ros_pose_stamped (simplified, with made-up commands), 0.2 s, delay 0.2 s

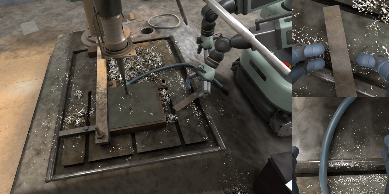R 464 -177 64, 0 0 -100, 0 100 0, 126, tips 0 -75 146, 12 74 147, -12 74 147. L 584 16 36, 55 21 -81, 29 -95 -5, 43, tips 0 31 129, 12 -29 130, -12 -29 130. Camera 834 674 730, -4 -70 -71, -99 15 -9
right_pose: {position: {x: 0.4640, y: -0.1765, z: 0.0637}, orientation: {x: 0.000, y: 1.000, z: 0.000, w: 0.000}}
right_gripper: {position: 0.1261}
right_thumb: {thumb_x: 0.0000, thumb_y: -0.0749, thumb_z: 0.1456}
right_index: {index_x: 0.0115, index_y: 0.0736, index_z: 0.1467}
right_middle: {middle_x: -0.0115, middle_y: 0.0736, middle_z: 0.1467}
left_pose: {position: {x: 0.5839, y: 0.0164, z: 0.0360}, orientation: {x: -0.941, y: -0.134, z: -0.303, w: 0.068}}
left_gripper: {position: 0.0430}
left_thumb: {thumb_x: 0.0000, thumb_y: 0.0307, thumb_z: 0.1294}
left_index: {index_x: 0.0115, index_y: -0.0294, index_z: 0.1305}
left_middle: {middle_x: -0.0115, middle_y: -0.0294, middle_z: 0.1305}

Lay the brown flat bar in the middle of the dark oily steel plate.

right_pose: {position: {x: 0.4640, y: -0.1765, z: 0.0635}, orientation: {x: 0.000, y: 1.000, z: 0.000, w: 0.000}}
left_pose: {position: {x: 0.5856, y: 0.0172, z: 0.0025}, orientation: {x: -0.941, y: -0.138, z: -0.302, w: 0.069}}
left_gripper: {position: 0.0304}
left_thumb: {thumb_x: 0.0000, thumb_y: 0.0237, thumb_z: 0.1294}
left_index: {index_x: 0.0115, index_y: -0.0244, index_z: 0.1305}
left_middle: {middle_x: -0.0115, middle_y: -0.0244, middle_z: 0.1305}
